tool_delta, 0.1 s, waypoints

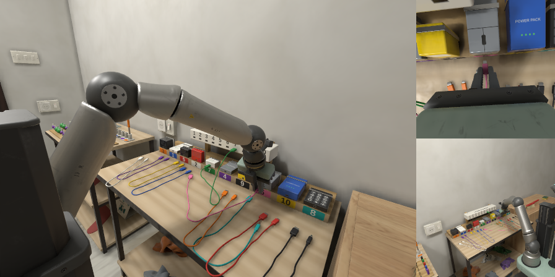R 183 373 576, 24 93 28, 76 0 -65, 12. Base. Camera 423, 1 31 95, 100 -2 0

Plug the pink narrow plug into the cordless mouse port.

R502499501500500500488 B500500500
